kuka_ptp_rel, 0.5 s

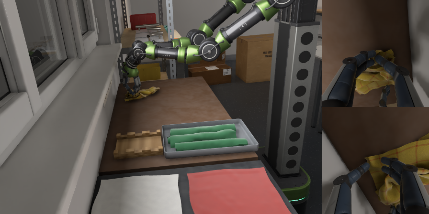R joints -9 47 47 -16 -56 -155, 789 -131 838, 0 1 -100, -98 20 0, 25, tips 0 -22 145, 12 21 146, -12 21 146. L joints -14 47 50 8 -57 168, 773 32 859, 0 0 -100, 91 -42 0, 0, tips 0 8 146, 12 -7 147, -12 -8 146. Torso joints 568. Base. Camera 680 1484 1370, -3 -92 -39, -100 7 -7

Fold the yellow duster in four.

R: PTP_REL {A1 -0.03, A2 0.28, A3 -1.56, A4 -0.26, A5 1.22, A6 0.46}
R: GRIP(25.6)
